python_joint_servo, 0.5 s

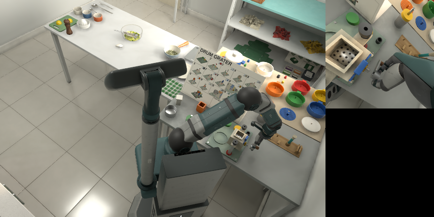R joints 85 45 97 37 -33, 96 -487 943, -37 44 -82, 49 -65 -58, 10, tips 15 29 124, 16 64 125, 7 45 63. Torso joints 734. Base. Camera -472 267 2150, 60 -19 -78, -21 -98 7
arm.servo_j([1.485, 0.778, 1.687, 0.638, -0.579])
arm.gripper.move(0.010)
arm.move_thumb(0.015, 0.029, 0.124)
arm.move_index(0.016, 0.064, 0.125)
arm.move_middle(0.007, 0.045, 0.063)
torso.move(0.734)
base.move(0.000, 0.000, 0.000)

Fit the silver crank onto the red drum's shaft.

arm.servo_j([1.475, 0.788, 1.669, 0.677, -0.582])
arm.gripper.move(0.000)
arm.move_thumb(0.016, 0.046, 0.119)
arm.move_index(0.018, 0.046, 0.119)
